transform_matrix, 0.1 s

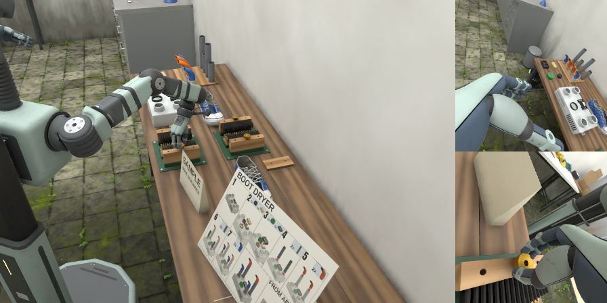R 461 -337 99, -1 1 -100, -98 19 1, 21, tips 13 21 105, 20 53 105, 6 56 105, -8 36 47. L 479 313 449, 36 -84 -42, -77 -51 38, 81, tips 13 10 103, 18 -89 104, 3 -89 105, -11 -90 102. Base. Camera -663 -907 967, 77 25 -59, 32 -95 1
right matrix: -0.189 -0.982 -0.008 0.461 -0.982 0.188 0.010 -0.337 -0.009 0.010 -1.000 0.099; gripper: 0.021; thumb: 0.013 0.021 0.105; index: 0.020 0.053 0.105; middle: 0.006 0.056 0.105; ring: -0.008 0.036 0.047
left matrix: 0.529 -0.770 0.356 0.479 -0.186 -0.515 -0.837 0.313 0.828 0.377 -0.416 0.449; gripper: 0.081; thumb: 0.013 0.010 0.103; index: 0.018 -0.089 0.104; middle: 0.003 -0.089 0.105; ring: -0.011 -0.090 0.102
base: 0.000 0.000 0.000

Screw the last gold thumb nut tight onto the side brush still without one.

right matrix: -0.188 -0.982 -0.008 0.461 -0.982 0.188 0.010 -0.337 -0.008 0.010 -1.000 0.093; gripper: 0.006; thumb: 0.014 0.034 0.102; index: 0.019 0.047 0.104; middle: 0.005 0.049 0.102
left matrix: 0.529 -0.770 0.356 0.479 -0.185 -0.515 -0.837 0.312 0.828 0.377 -0.415 0.449
